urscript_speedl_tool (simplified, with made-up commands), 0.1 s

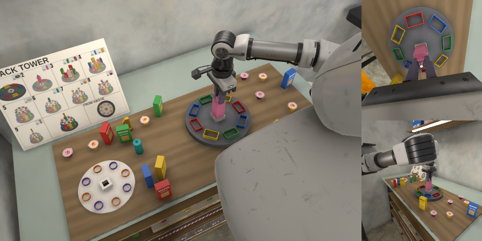R 96 727 667, 0 100 0, -42 0 91, 17. Base. Camera 862, -4 78 62, 100 6 0

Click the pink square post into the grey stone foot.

speedl(in_tool([0.000, 0.000, 0.000, 0.00, 0.00, 0.00]), a=5)
rq_move(176)
set_base([0.000, 0.000, 0.00])
